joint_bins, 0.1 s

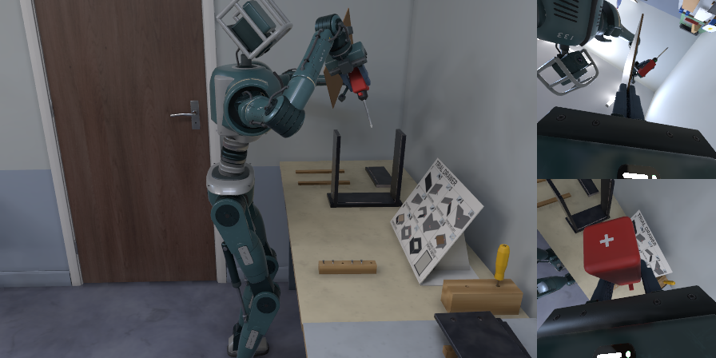R joints 113 75 -60 118 111 -96 -22, 372 -276 573, 51 32 -80, 85 -35 40, 42. L joints 75 60 -71 92 1 83 104, 401 168 509, -40 -90 15, 89 -42 -16, 3. Torso joints 475. Base. Camera 76 -1696 829, 2 93 -36, 100 -2 -1

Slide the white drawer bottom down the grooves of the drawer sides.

125 137 128 126 130 131 131 74 135 119 129 121 119 134 127 1 128 128 128 128
